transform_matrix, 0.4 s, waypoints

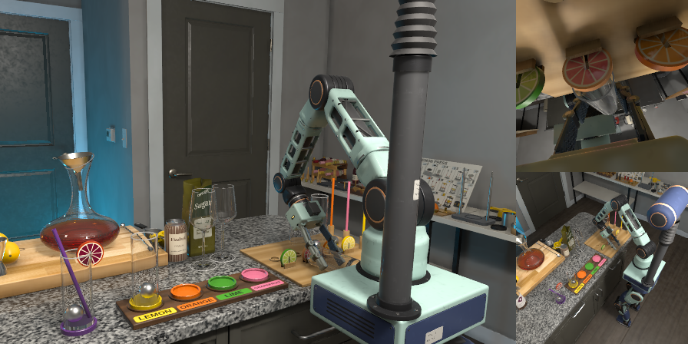R 321 -106 964, -74 1 -67, 0 -100 -1, 57. Base. Camera -521 728 1397, 81 -56 -16, -57 -82 2
matrix: 0.673 -0.003 -0.739 0.321 0.002 -1.000 0.005 -0.106 -0.739 -0.005 -0.673 0.964; gripper: 0.057
base: 0.000 0.000 0.000

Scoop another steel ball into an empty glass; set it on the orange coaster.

matrix: 0.672 -0.003 -0.740 0.333 0.002 -1.000 0.005 -0.105 -0.740 -0.005 -0.672 0.964; gripper: 0.048
